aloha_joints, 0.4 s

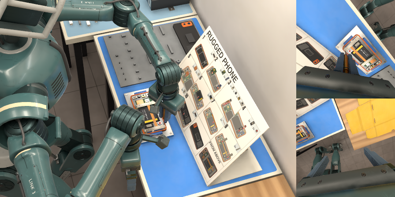R joints 102 81 -72 129 -69 111 -129, 300 -328 253, 0 0 -100, 0 -100 0, 110. L joints 82 3 -87 80 82 -91 -63, 450 -59 80, 0 0 -100, -65 76 0, 12. Torso joints 351. Base. Camera 233 -949 1360, 11 60 -79, 99 -14 2
[1.431, 0.059, -1.513, 1.389, 1.425, -1.592, -1.106, 0.11, 1.780, 1.421, -1.265, 2.243, -1.209, 1.943, -2.245, 1.00, 0.351, 0.000, 0.000, 0.000]

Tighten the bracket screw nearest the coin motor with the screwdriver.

[1.460, 0.060, -1.549, 1.390, 1.459, -1.565, -1.939, 0.00, 1.785, 1.417, -1.262, 2.238, -1.204, 1.950, -2.244, 1.00, 0.349, 0.000, 0.000, 0.000]
